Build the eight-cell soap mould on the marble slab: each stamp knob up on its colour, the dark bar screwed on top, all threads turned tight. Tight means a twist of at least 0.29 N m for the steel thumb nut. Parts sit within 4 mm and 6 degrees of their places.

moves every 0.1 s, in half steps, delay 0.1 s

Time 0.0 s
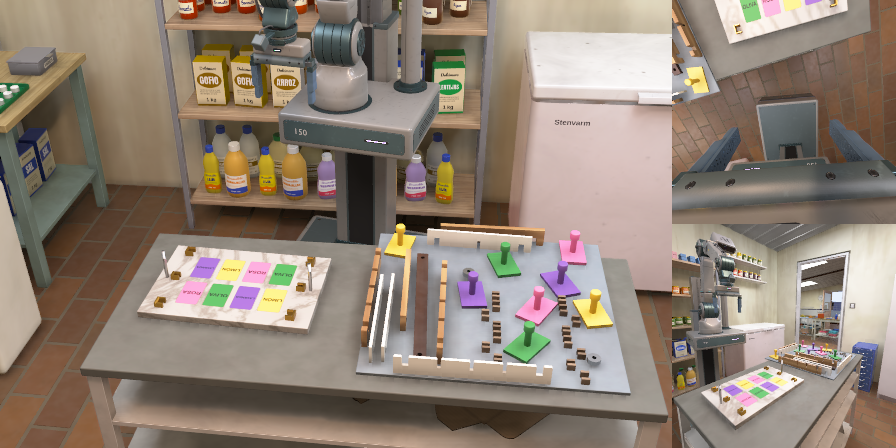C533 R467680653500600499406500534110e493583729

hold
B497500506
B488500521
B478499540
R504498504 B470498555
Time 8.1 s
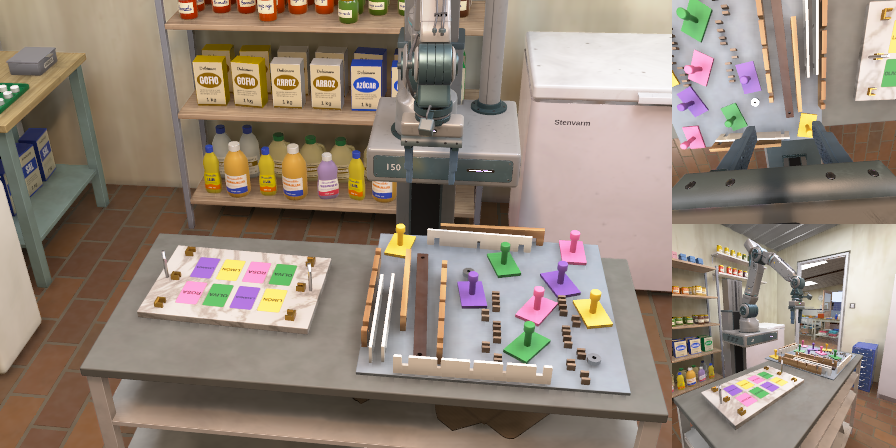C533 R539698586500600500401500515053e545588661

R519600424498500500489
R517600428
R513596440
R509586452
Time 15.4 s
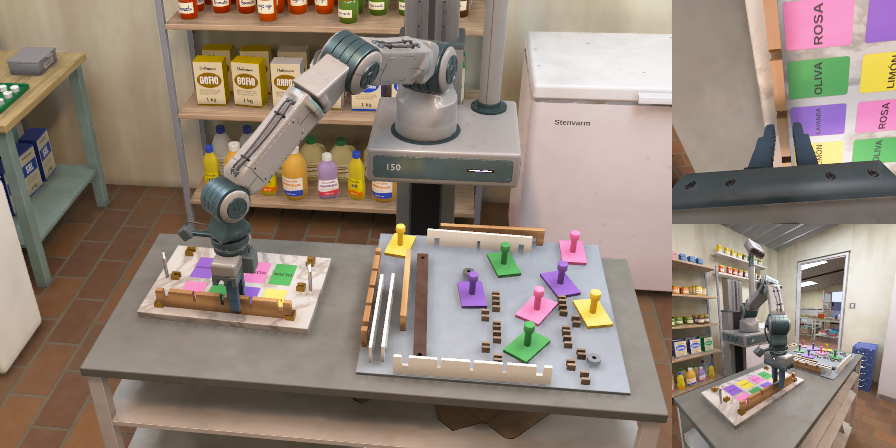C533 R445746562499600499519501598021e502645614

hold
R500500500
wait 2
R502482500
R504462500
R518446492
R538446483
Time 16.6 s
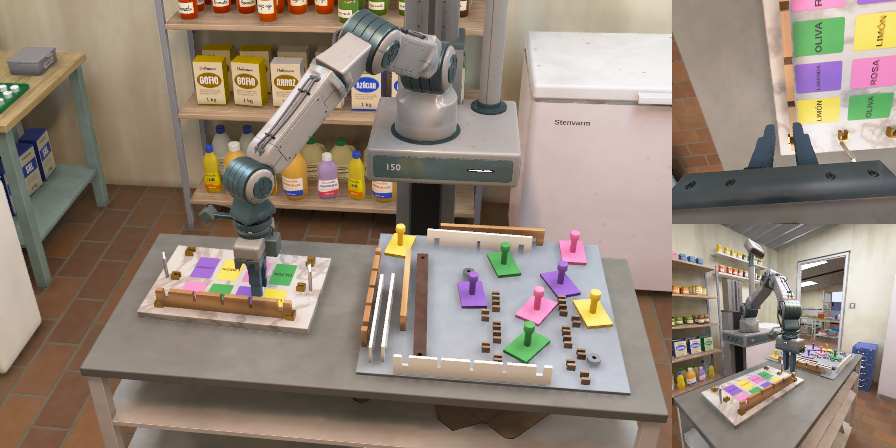C533 R460733555499600499519501598021e511635614

R617498446500498498500
R617500446500498498500
R619502446500498500500
R619502446500498500500
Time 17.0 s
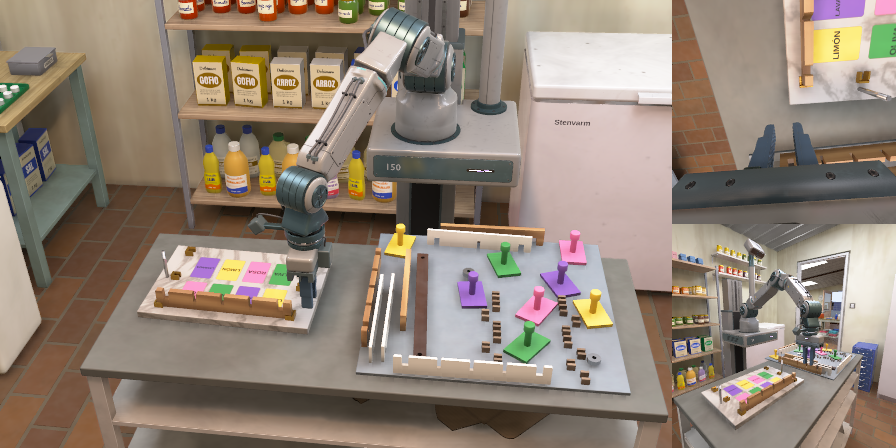C533 R484732544500600499517501598021e525633611

R619502446500498500500
R617500446500498500500
R619502446500498500500
R617502446
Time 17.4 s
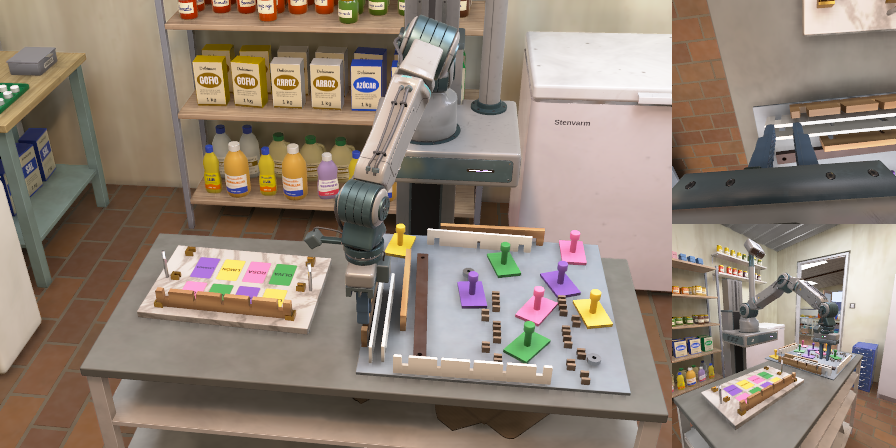C533 R509732532500600499516501599021e538636607

R617504446500498498500
R615506446
R603514452
R587522460
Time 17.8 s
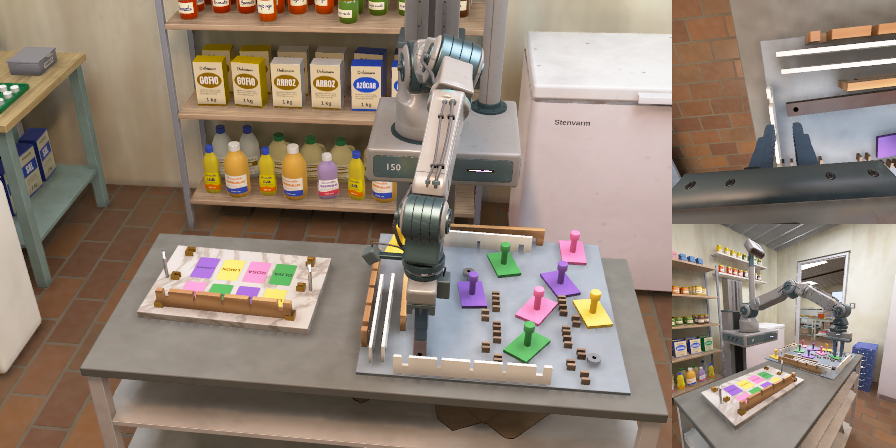C533 R533734521501600500515500599021e549643603

R559526473
R534526483
R514518494
hold
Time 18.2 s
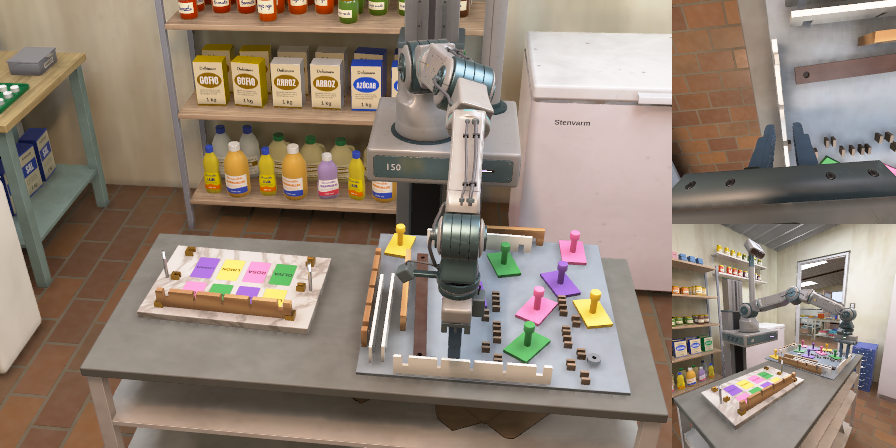C533 R544739516501600500515500599021e554653600

hold
R498498500500498500500
hold
hold
R500514500
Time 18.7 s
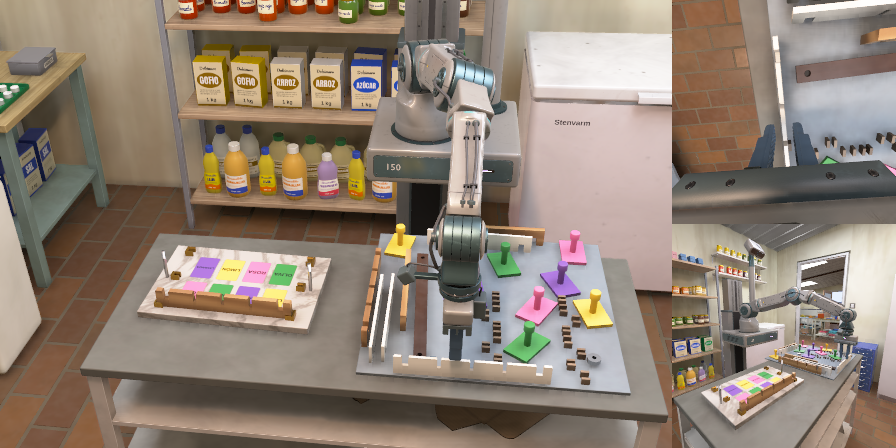C533 R545739516501600500514500599021e554654600

R502526500
R502534498
R500530498
R500528500
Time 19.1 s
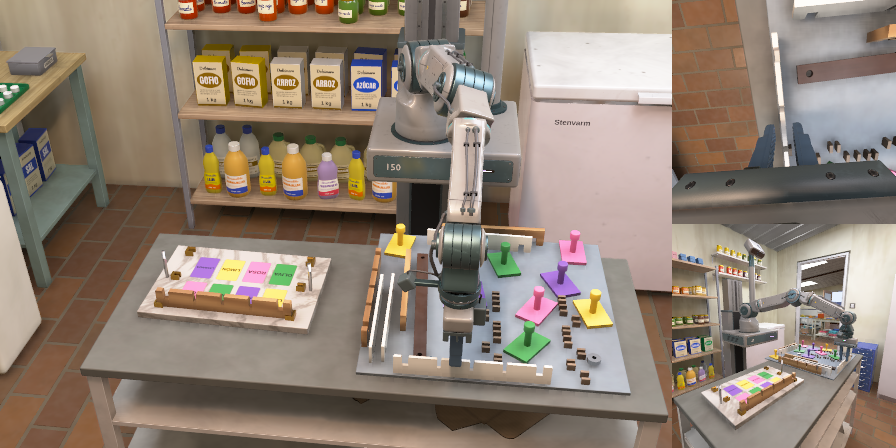C533 R545743516501600500514500599021e554656599

R500522500
R500514500
hold
hold
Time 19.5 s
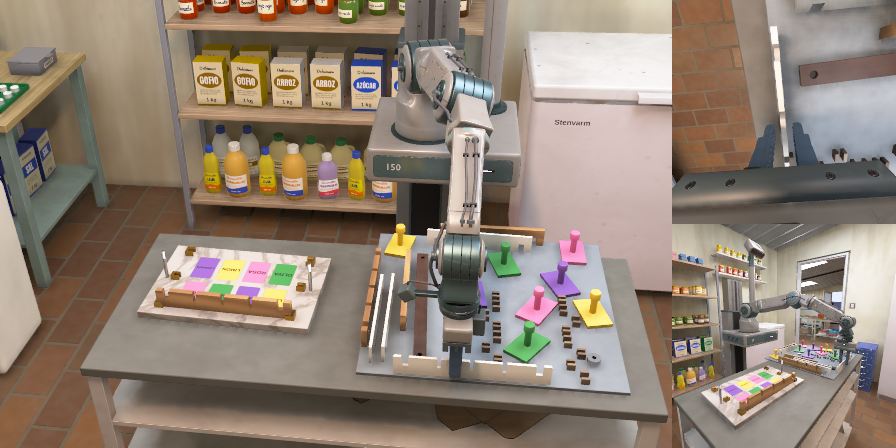C533 R545748516501600500514500599021e554659599

R500498502498500500479
hold
hold
hold
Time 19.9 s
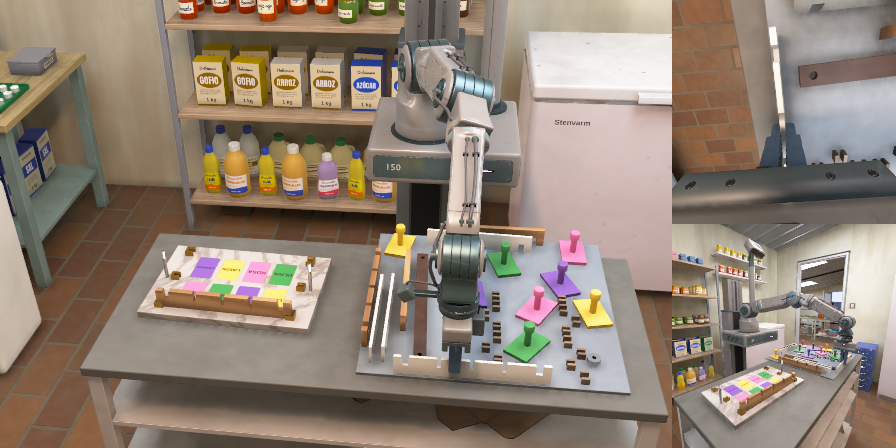C533 R545748516501600499514501599005e554658599

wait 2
R500484500
R498464500
R492444504
R484434510
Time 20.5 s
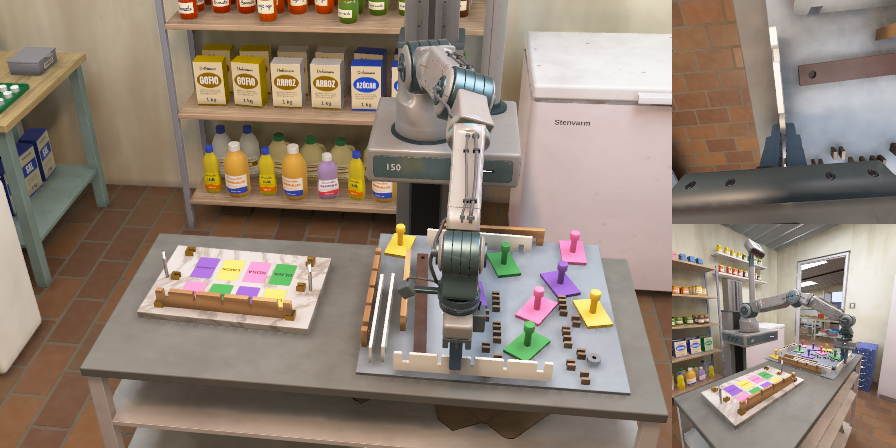C533 R545745516501600499514501599005e554656599

R468434521
R455440531
R437448541
R423454551502502500500
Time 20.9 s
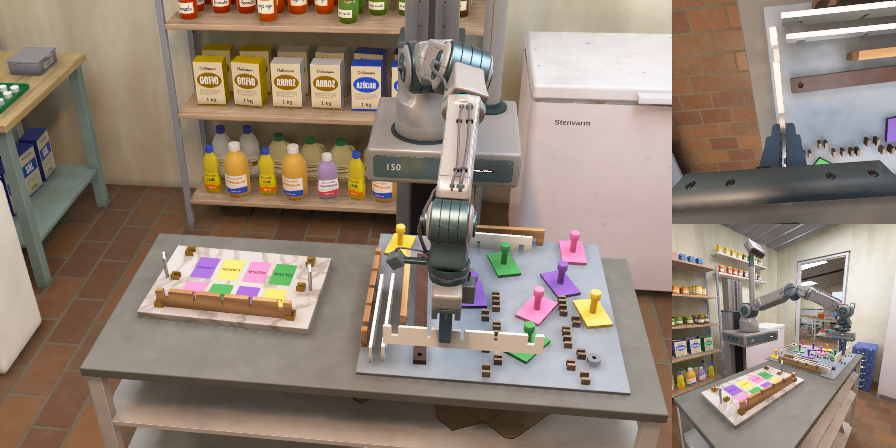C533 R539732520501600498514501599005e552644603

R405462562
R393470568
R389478570e461448531
R389484572500502500500
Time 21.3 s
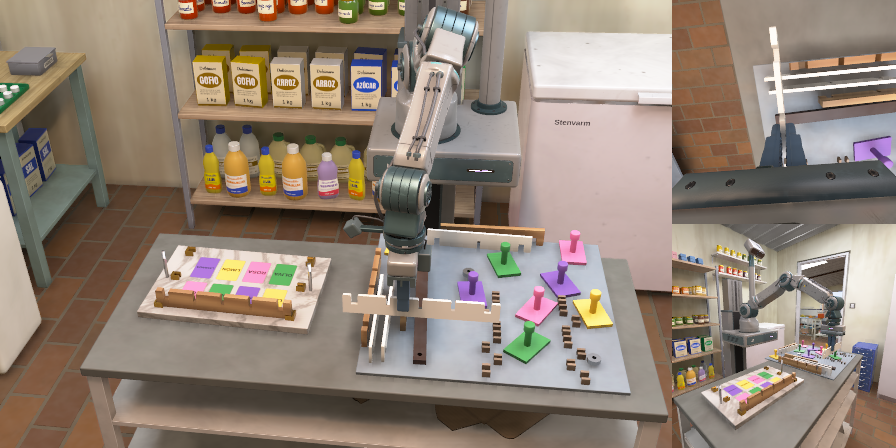C533 R520724532500600499515501599005e545631609

R389490572
R385492574
R387496574502502500500
R387498572
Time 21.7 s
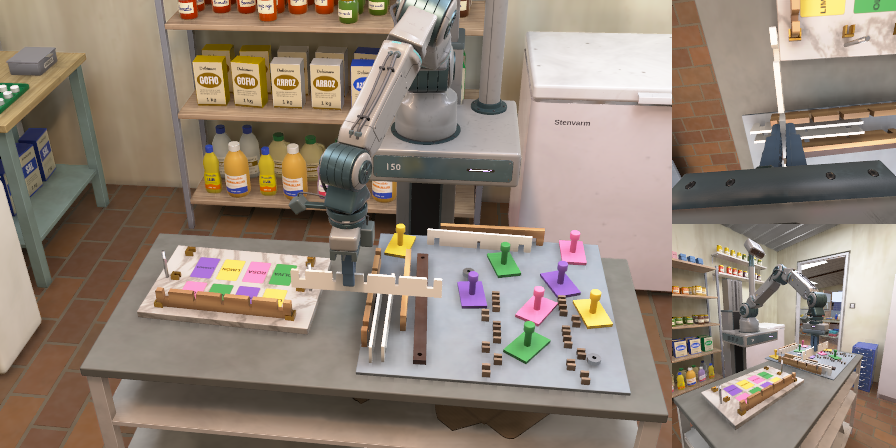C533 R496722547500600499516501599005e535622615

R387500572500502500500
R385502574500502500500
R387502574
R387502572500502500500
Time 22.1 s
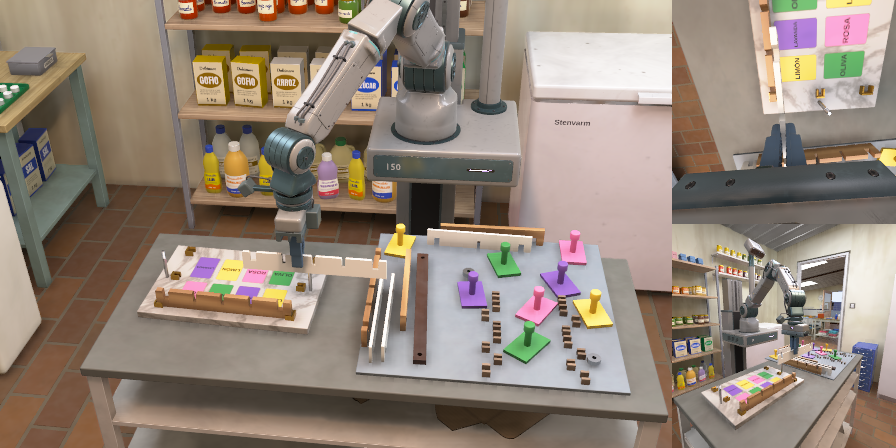C533 R473722562501600499517501598005e523620620

R387506572
R389510572500502500500
R399514566
R413516556
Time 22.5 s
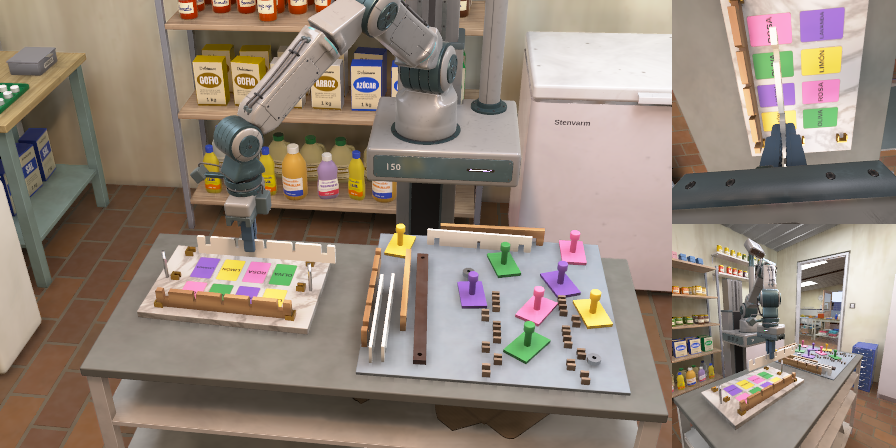C533 R449723577501600499518501598005e509621625

R439522539
R462532523
R484550510
R496564504
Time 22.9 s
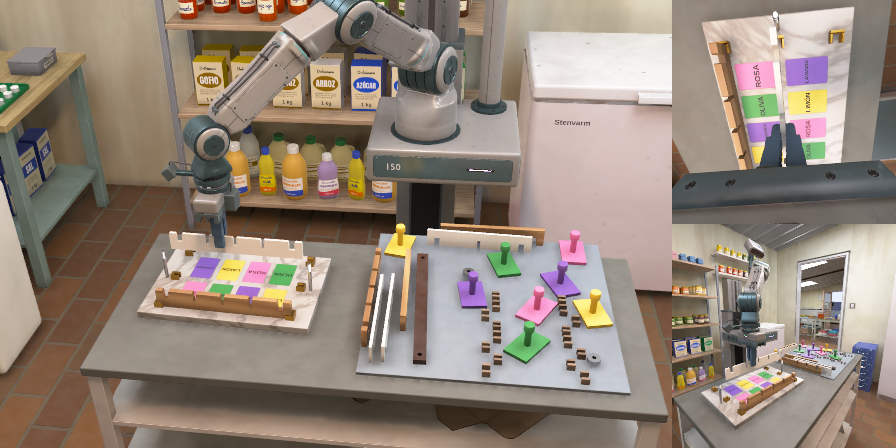C533 R435728586501600499519501598005e500626627

R500562500
R500548500
R500526500
hold
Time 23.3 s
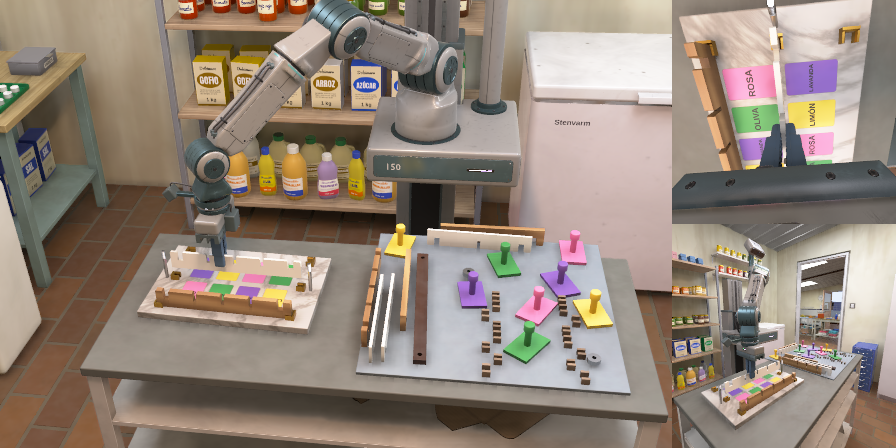C533 R435740587500600499519500598005e497632625

hold
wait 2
R500502500
R500504500
R500508498
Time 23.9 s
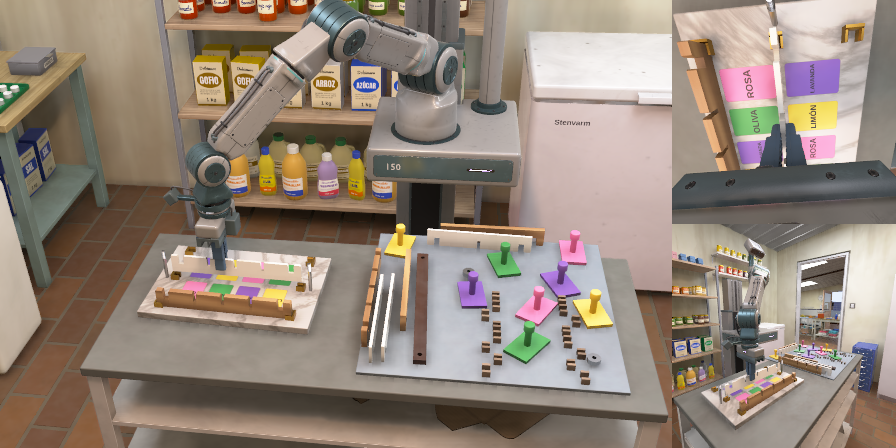C533 R435741587500600499519501598005e496633625

R502508500
R502508500
R500508500
R500508500
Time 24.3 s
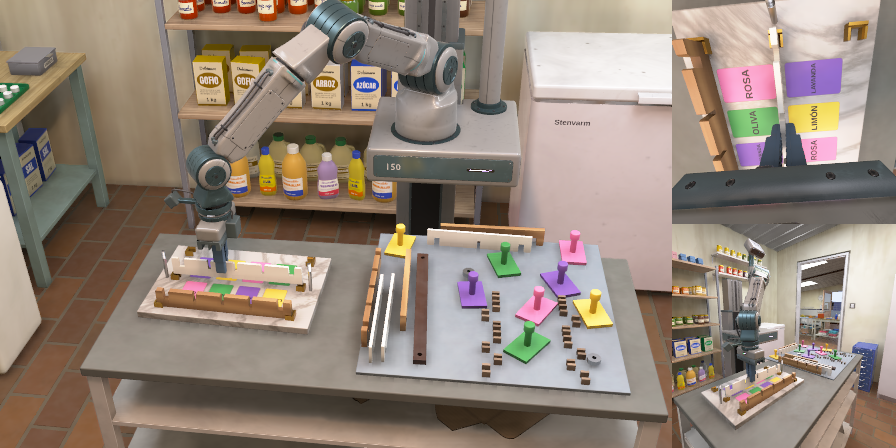C533 R435743587500600499519501598005e496633624

R500510500
R500508500
R500508500
R500508500
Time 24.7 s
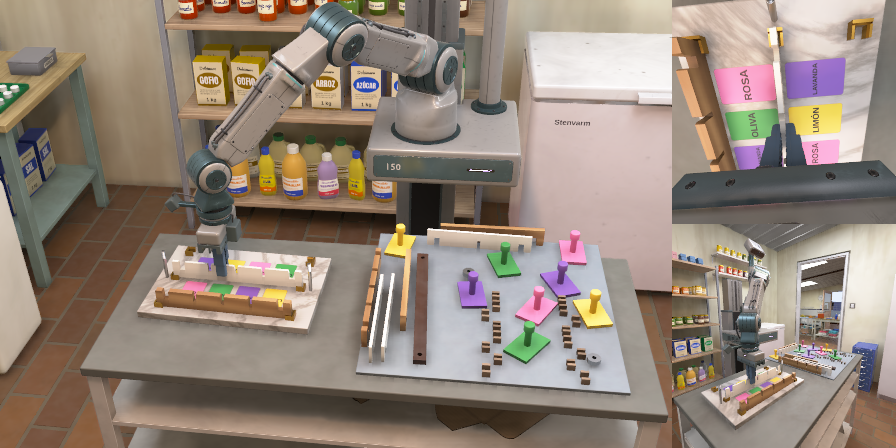C533 R435745586500600499519501598005e496635624

R500508500
R500506500
hold
hold
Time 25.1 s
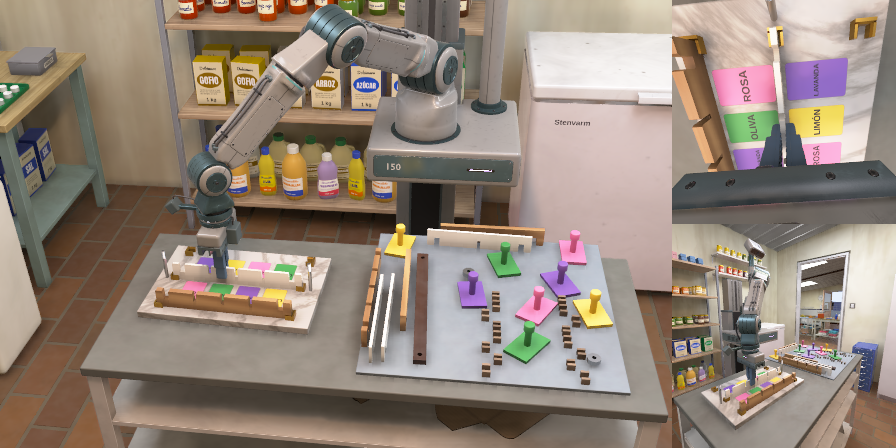C533 R435746586500600499519501598005e495635624

R500500500
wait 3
R500500500500500500511
hold
hold
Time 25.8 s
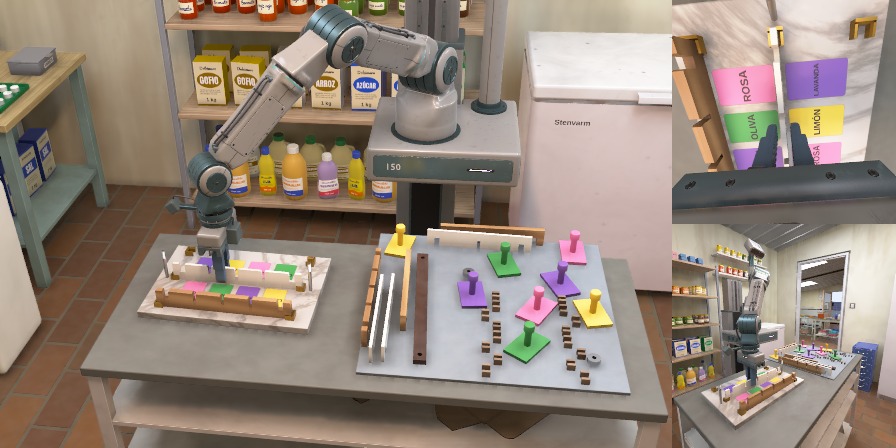C533 R435746586500600499519501598016e496635624

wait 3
R500482500
R502464500
R514448502498496500500
R528446501500492500500
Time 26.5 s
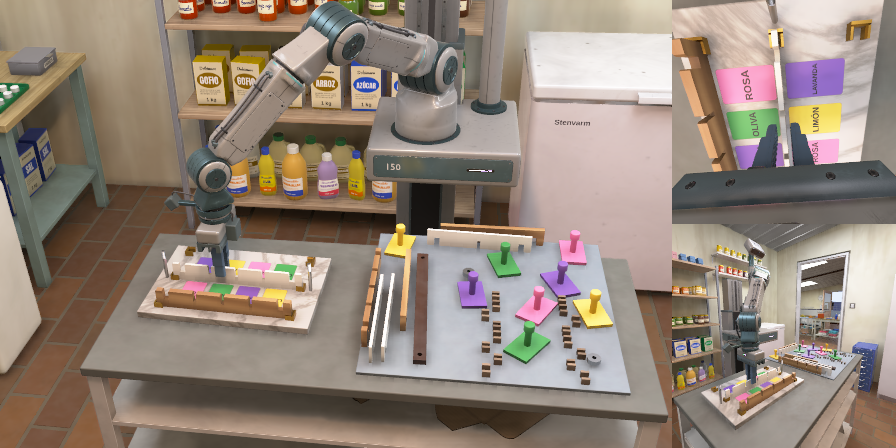C533 R435743586500600499519501598016e496633624

R554448501500480500500
R578456501500468500500
R604466502500446500500
R622474502502424500511
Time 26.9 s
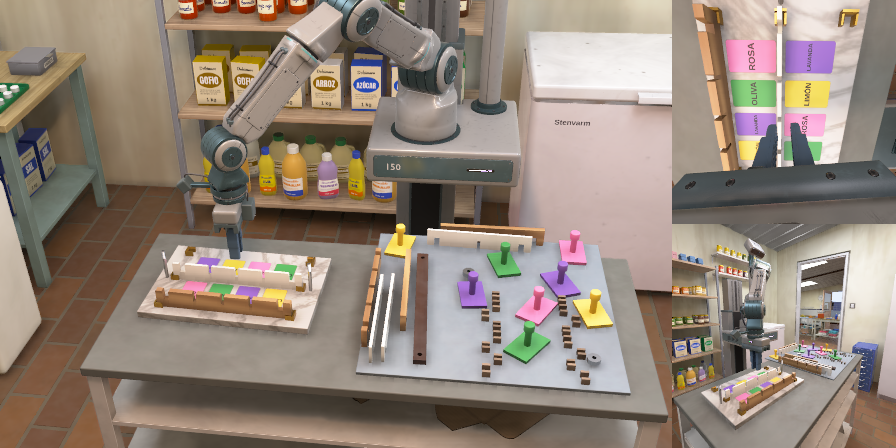C533 R445732587500600499506501600016e504622628

R634484501502408500500
R636492501500400500500
R636500501500396500500
R634504501500398500500
